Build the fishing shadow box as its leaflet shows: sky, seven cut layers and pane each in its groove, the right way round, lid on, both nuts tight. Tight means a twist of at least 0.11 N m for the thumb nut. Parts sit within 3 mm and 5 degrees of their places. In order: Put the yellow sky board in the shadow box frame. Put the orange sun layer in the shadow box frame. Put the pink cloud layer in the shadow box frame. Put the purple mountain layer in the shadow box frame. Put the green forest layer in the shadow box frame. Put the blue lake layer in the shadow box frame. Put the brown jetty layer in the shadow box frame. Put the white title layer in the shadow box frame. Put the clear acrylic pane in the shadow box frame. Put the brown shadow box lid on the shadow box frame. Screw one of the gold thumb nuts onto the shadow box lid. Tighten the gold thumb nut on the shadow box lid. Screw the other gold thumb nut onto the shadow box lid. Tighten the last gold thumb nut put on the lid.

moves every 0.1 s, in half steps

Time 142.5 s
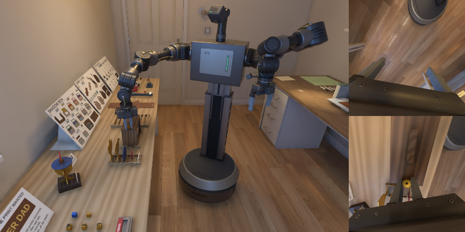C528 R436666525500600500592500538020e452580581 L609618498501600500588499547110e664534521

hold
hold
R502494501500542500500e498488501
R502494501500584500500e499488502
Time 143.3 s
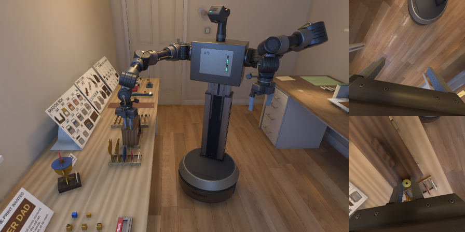C528 R436665525500600500592500460022e452578581 L609617498501600500588499547110e664534521

R502496501500610500500e499496502
R502498501500604500500
R501498502500570500492
R500498500500532500504
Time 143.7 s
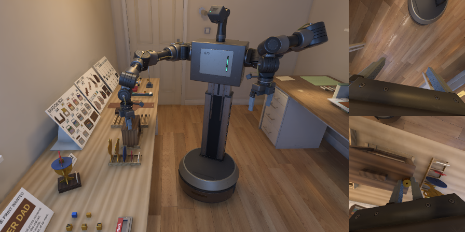C528 R436665525500600500548500413021e452579582 L609618498501600500588499547110e664534521

R500498500
hold
hold
hold
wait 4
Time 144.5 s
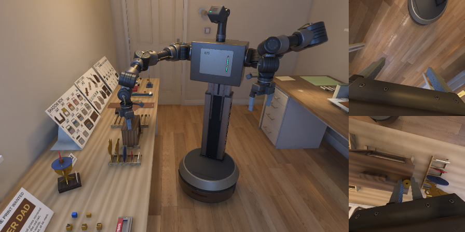C528 R436665525500600500546500411021e452579581 L609618498501600500588499547110e664534521

R500498500500526500500
R500498500500550500500
R502498501500544500500
hold
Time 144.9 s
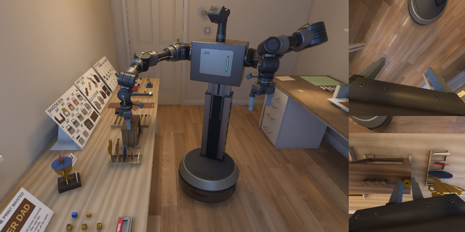C528 R436665525500600500525500403022e452581581 L609618498501600500588499547110e664534521

hold
R500498500
hold
hold
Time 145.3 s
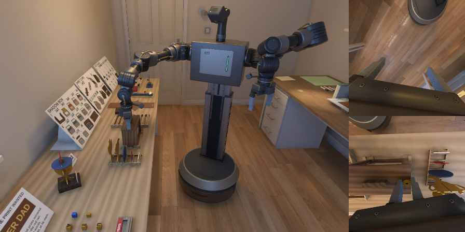C528 R436665525500600500523500403021e452581581 L609618498501600500588499547110e664534521

hold
R500498500500502500514
R500498500500502500513
hold
hold
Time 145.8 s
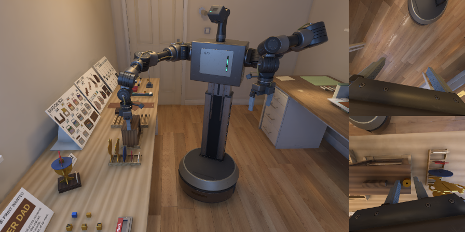C528 R436665525500600500523500403035e452581581 L609618498501600500588499547110e664534521

R501492502
R501476502
R500460500
R500450500e495460503
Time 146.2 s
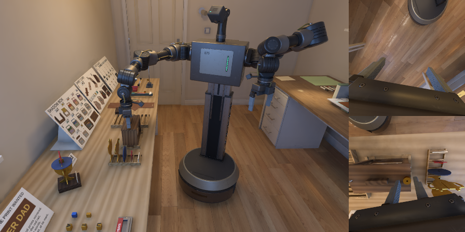C528 R436661525500600500523500403034e451578582 L609618498501600500588499547110e664534521

R500448500e495452505
R501450502
R500464500
R500482500
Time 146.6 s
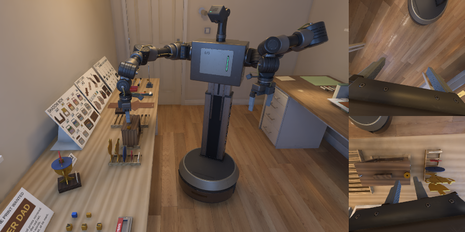C528 R436652525500600500523500403034e451570583 L609618498501600500588499547110e664534521

hold
hold
hold
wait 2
R501502502
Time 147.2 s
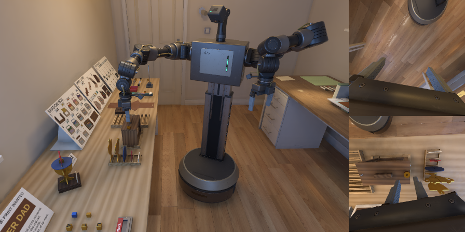C528 R436651525500600500523500403034e451570582 L609618498501600500588499547110e664534521

hold
R500502500
hold
hold
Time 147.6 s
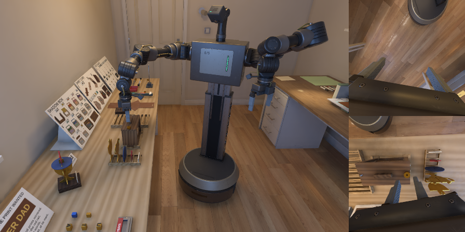C528 R436652525500600500523500403034e451570582 L609618498501600500588499547110e664534521

hold
B498500497
B494500489
B489500476
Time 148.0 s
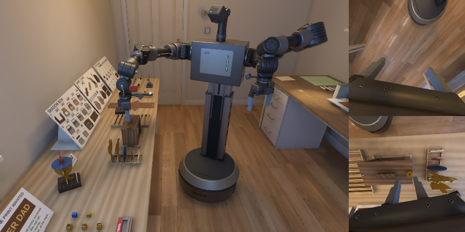C528 R435652529500600501521501402034e451571585 L607618498501600500589499545110e663534521

R498498507 B484501463
L495496505 B479501451
R496500507 B473501441
B470502433
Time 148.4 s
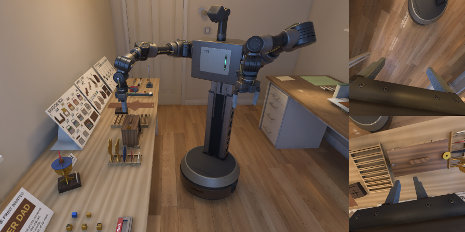C528 R424652561500600500506500400034e448570611 L589618505501600500595499531110e650534519

R501498504 B467502427
B465503422
R501498502 L501500502 B464503421
B464503421
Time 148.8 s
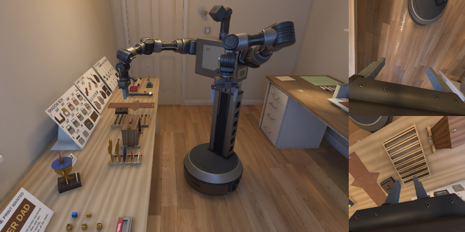C528 R417652614500600500483500401034e452571655 L565618521501600500600499509110e628534520

B465502426
B467502430
B470502434
L501500498 B475502442
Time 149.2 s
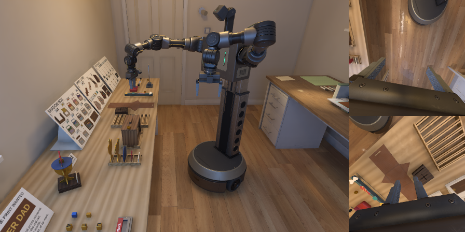C528 R421651659500600500463500407034e464570694 L548618539501600500599499488110e608534525

B479501453
R499502496 L499500498 B484501466
B489501478
L502502493 B495500489
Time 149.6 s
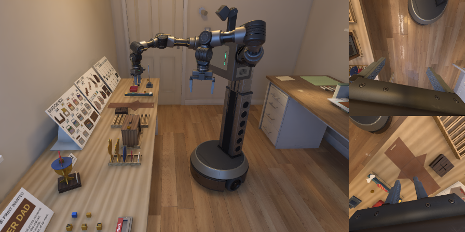C528 R426652679500600500455500411034e474571713 L542617548501600499598499480110e598534529

R500500494 L503502495
hold
hold
hold
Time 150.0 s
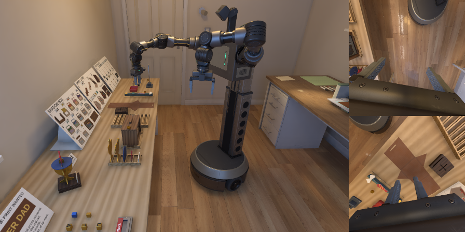C528 R426652679500600500455500411034e475571713 L542618547501600500598499479110e599534529

hold
hold
hold
hold
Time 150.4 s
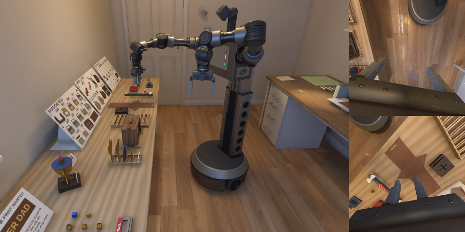C528 R426652679500600500455500411034e475571713 L542618547500600500598499479110e598534529

R502508522500480500500
R502516547500456500500
R503526574500434500500
R503530584500422500500
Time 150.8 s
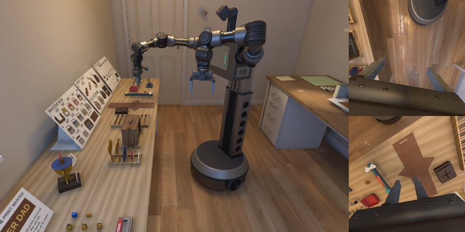C528 R427655689500600500485500401034e474571721 L542618547500600500598499479110e598534529

R504536594500412500500
R504536596500408500500e506498585
R505536598500408500500e509496580
R504534596500408500500e511498574
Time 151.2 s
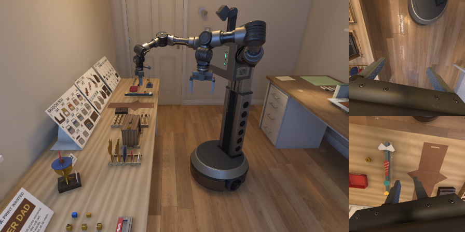C528 R428662707500600500546500411034e475571738 L542617547500600500598499479110e598534529

R505536598500406500500e513508573
R505538598500408500500e514518571
R505536598500408500500e516522568
R505538598500406500500e518526561
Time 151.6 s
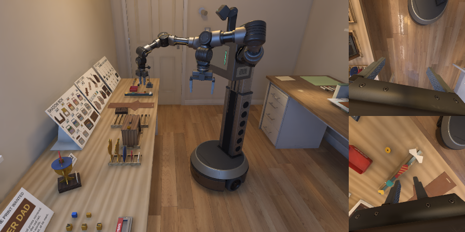C528 R429670727500600500589500455034e478574751 L542617547501600500598499479110e598534529

R504538596500406500500e518526555
R504542596500408500500e517530551
R504546586500412500500e513532540
R502556572500424500500e510540524
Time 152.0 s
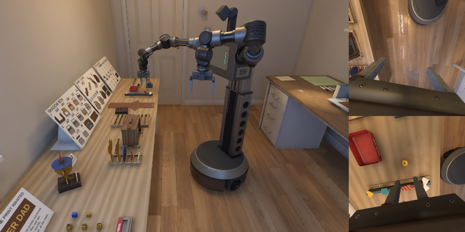C528 R430679744500600500599500515034e481579761 L542617547500600500598500479110e598534529

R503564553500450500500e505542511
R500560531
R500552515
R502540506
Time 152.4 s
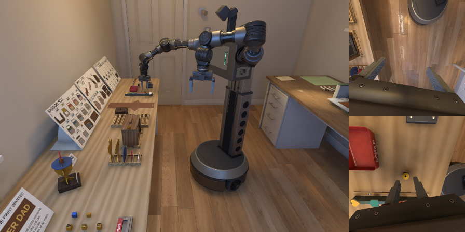C528 R430690751501600499596500529034e482587762 L542618547500600500598499479110e598534529

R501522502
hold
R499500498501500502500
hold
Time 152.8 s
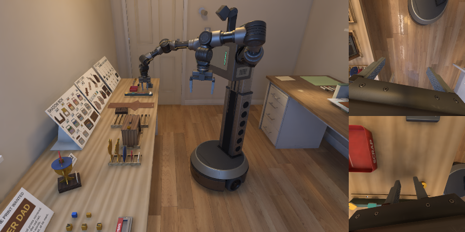C528 R430692751500600500596500529034e482589761 L542618547500600500598499479110e598534529

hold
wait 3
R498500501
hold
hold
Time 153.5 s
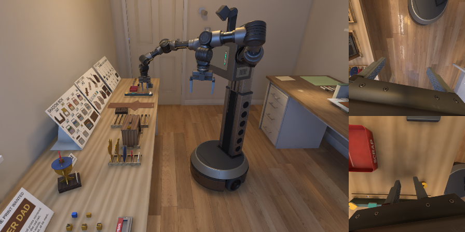C528 R430692751500600500596500529034e482589761 L542618547500600500598499479110e598534529

hold
R502478499
R504456499
R518444491
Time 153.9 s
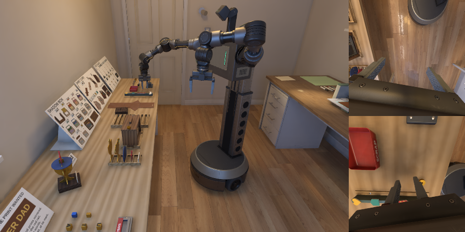C528 R430687750500600500596500529034e482586763 L541618547501600500598499479110e598534529

R540450486
R553470480
R553490480
R541510483
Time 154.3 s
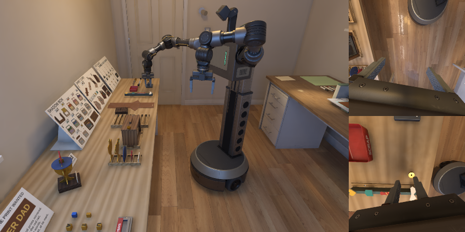C528 R440682746499600500596501529034e486581771 L542617547500600500598499479110e598534529

R530516490
R517514494
hold
hold
hold
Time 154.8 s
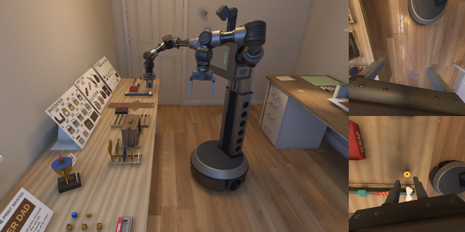C528 R443684745500600500596500529034e487582773 L542618547500600500598499479110e598534529

hold
R500526500
R500550500e489522482
R502564501e491528480
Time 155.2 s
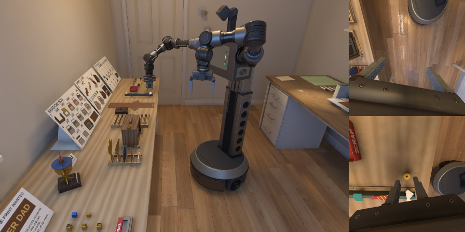C528 R443690745500600500596500529034e487585771 L542617547500600500598500479110e598534529

R499560498
R500548500
R500532500
hold
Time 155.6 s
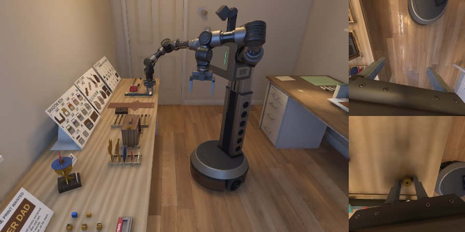C528 R443699745500600500596500529034e485590768 L542618547500600500598499479110e598534529

R502504499
hold
R500500500500500500480
hold
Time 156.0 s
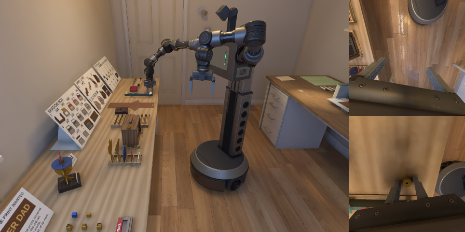C528 R443699745500600500596500529034e485590768 L542618547500600500598499479110e598534529

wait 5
R500500500500500500490
hold
hold
hold
hold
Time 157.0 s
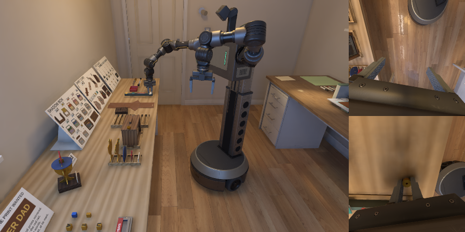C528 R443699745500600500596500529021e485590768 L542618547500600500598499479110e598534529

R500476500
R500450500
R500424500
R502418499
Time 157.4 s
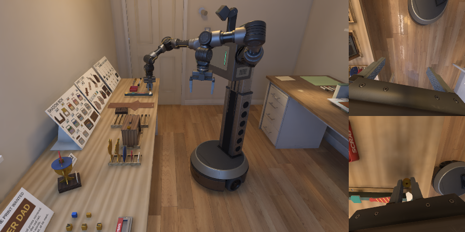C528 R443688745500600500596500529021e486586771 L542618547501600500598499479110e598534529

R502420499
R502436499
R500460500
hold
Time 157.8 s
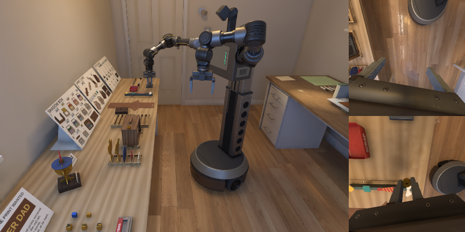C528 R443677745500600500596500529021e488579774 L542618547500600500598499479110e598534529

hold
hold
B502500503
B507500512
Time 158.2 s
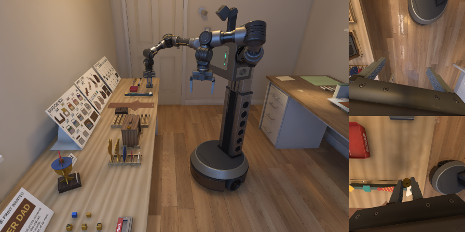C528 R442678744500600500595500530021e488579774 L542617547500600500598500480110e598534529

B515500526
R497500495 L498502494 B522501539
L498504492 B529501552
R496500493 B535502561
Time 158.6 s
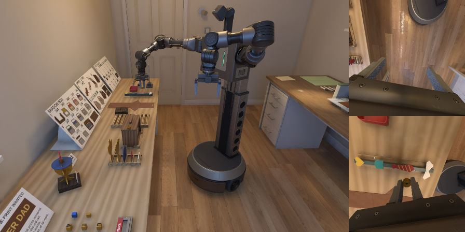C528 R426678718500600500591500541021e471579756 L549617534501600500600499492110e606534524

R499498496 B541503569
L501502498 B543503574
R501500496 L501502498 B545503576
L504500499 B546503578
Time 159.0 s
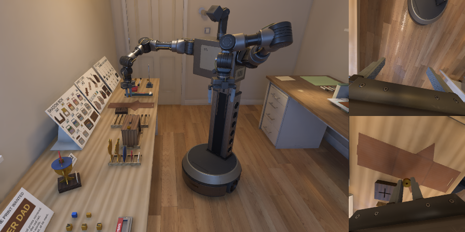C528 R405678665500600500580500560021e441579714 L566618513501600500599499514110e623534516

B544503575
B542503572
B538503565
B532502554
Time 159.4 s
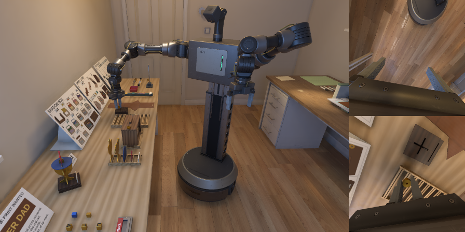C528 R397678619500600500568500574021e422579667 L583618499501600500595499532110e642534513

R501498504 B526501543
R500498506 L499498504 B518501530
B510501518
R500498506 L497496505
